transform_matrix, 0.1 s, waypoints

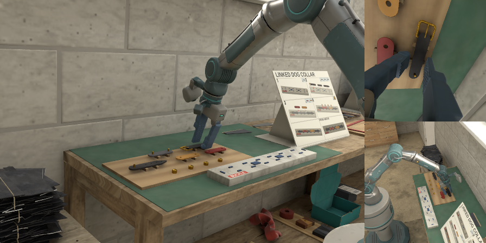R 710 -145 858, 29 0 -96, 96 -1 29, 33. Camera -98 691 1185, 71 -67 -23, -67 -74 8
matrix: 0.011 0.956 0.294 0.710 1.000 -0.011 -0.002 -0.145 0.002 0.294 -0.956 0.858; gripper: 0.033

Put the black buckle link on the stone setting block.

matrix: 0.011 0.956 0.295 0.705 1.000 -0.011 -0.002 -0.145 0.001 0.295 -0.956 0.852
